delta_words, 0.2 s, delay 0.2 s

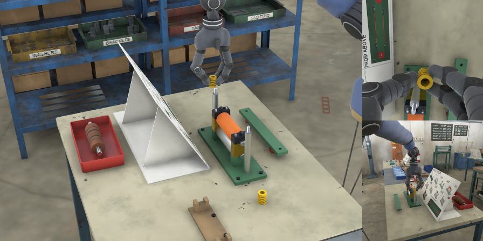R 71 860 1597, -1 100 0, 95 1 33, 12, tips 0 -18 176, 15 17 178, -15 16 178. Base. Camera 1034, -2 54 84, 100 3 0

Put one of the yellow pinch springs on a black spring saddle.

R right 11 up 42 near 52 tipaway 0 close 12t500507497i500493498m500495498 B500500500
